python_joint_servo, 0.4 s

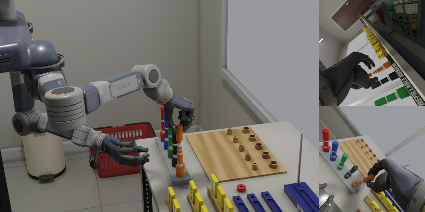R joints 89 96 -90 113 82 -51 22, 450 -347 184, 3 -1 -100, 99 11 3, 13, tips 15 31 124, 24 59 125, 6 59 125, -10 42 56, -22 42 51. L joints -88 9 24 84 -60 -7 -32, 361 -266 75, 93 -35 -5, 35 94 0, 33, tips 15 -23 124, 24 -70 125, 6 -71 125, -10 -40 66, -21 -39 59. Torso joints 599. Base. Camera -191 -1640 905, 37 83 -41, 91 -42 -4
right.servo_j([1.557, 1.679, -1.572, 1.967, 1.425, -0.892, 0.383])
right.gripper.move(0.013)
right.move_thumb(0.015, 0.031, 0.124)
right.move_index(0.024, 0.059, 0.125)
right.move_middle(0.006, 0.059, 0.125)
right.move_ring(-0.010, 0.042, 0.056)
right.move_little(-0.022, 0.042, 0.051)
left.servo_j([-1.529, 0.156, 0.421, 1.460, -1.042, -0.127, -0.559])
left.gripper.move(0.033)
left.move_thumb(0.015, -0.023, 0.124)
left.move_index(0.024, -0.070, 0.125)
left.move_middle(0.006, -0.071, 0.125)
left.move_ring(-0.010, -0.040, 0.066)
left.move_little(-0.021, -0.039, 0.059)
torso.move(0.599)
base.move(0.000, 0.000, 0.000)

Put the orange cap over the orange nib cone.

right.servo_j([1.566, 1.606, -1.649, 1.986, 1.291, -0.837, 0.420])
right.gripper.move(0.000)
right.move_thumb(0.016, 0.044, 0.120)
right.move_index(0.023, 0.051, 0.122)
right.move_middle(0.006, 0.053, 0.123)
right.move_ring(-0.010, 0.042, 0.057)
left.move_index(0.024, -0.071, 0.125)
left.move_little(-0.021, -0.039, 0.060)
